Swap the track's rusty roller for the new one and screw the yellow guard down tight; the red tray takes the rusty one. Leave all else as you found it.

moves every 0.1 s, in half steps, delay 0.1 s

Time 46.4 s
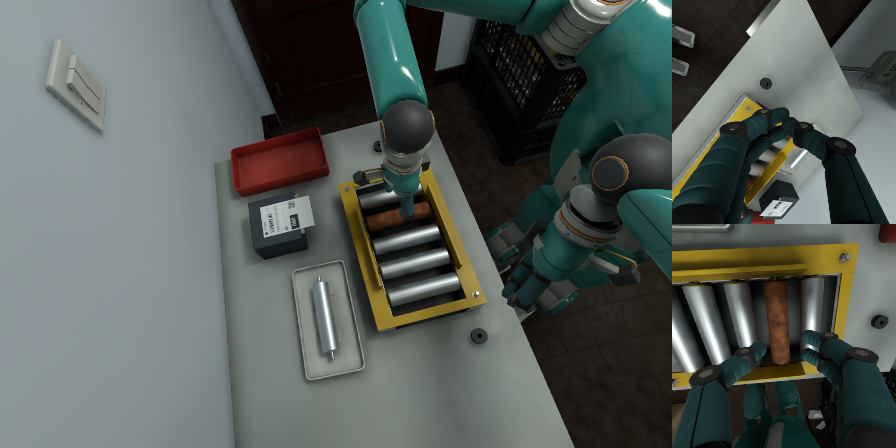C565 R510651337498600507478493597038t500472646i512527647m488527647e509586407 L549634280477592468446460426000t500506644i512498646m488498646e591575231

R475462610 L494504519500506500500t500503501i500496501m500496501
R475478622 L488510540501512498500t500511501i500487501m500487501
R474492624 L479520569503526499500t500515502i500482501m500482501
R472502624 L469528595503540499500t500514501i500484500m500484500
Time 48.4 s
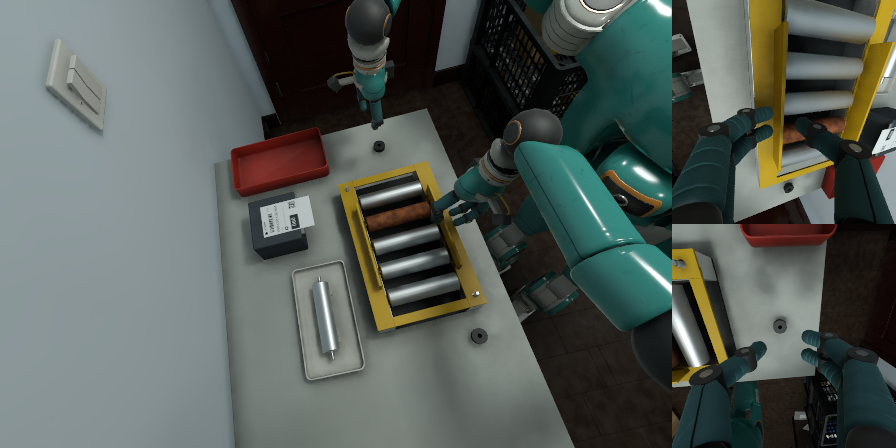C565 R499651389498600507478493597038t500472646i512527647m488527647e539575447 L534661326465593492409464479022t500520645i512481646m488481646e571592260

L497530501t500501500i500499500m500499500
L500520500t500501501i500500501m500500501
L500512500t500502501i500499501m500499501
hold
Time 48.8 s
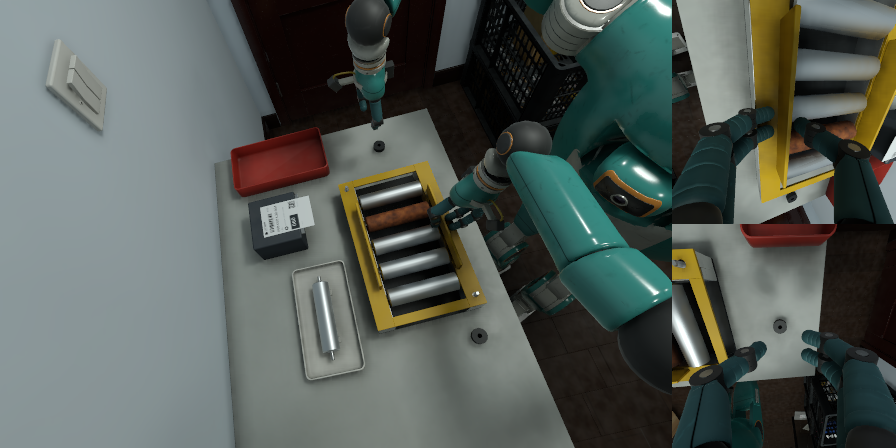C565 R499650389498600507478493597038t500472646i512527647m488527647e539575447 L534667326465593492409464479022t500520645i512481647m488481647e570596261

hold
Lt500496500i500505500m500504500
Lt500495500m500505500
Lt500495500i500506500m500506500
Lt500495500i500506500m500506500
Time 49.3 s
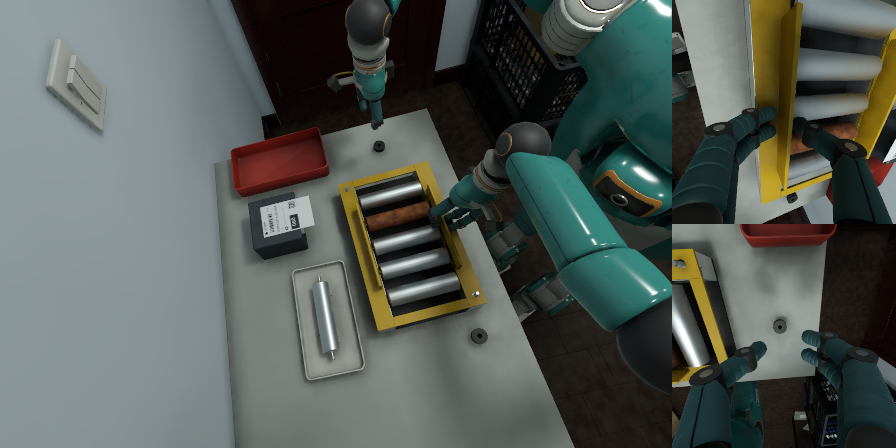C565 R499650389498600507478493597038t500472646i512527647m488527647e539575447 L534667326465593492409464479015t500517646i512485647m488485647e570597261

Lt500495500i500506500m500506500
Lt500495500i500506500m500506500
Lt500495500i500506500m500506500
Lt500499499i500502499m500502499
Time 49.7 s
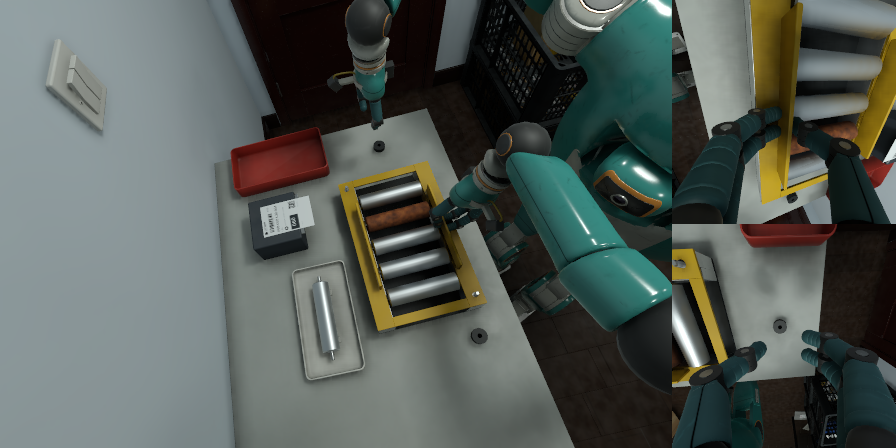C565 R499650389498600507478493597038t500472646i512527647m488527647e539575447 L534667326465593492409464479005t500512646i512490647m488490647e570597261

Lt500488494i500510495m500510495
Lt500477486i500519490m500518490
Lt500469480i500525486m500524486
L500498500t500471482i500524487
Lt500471482m500522488
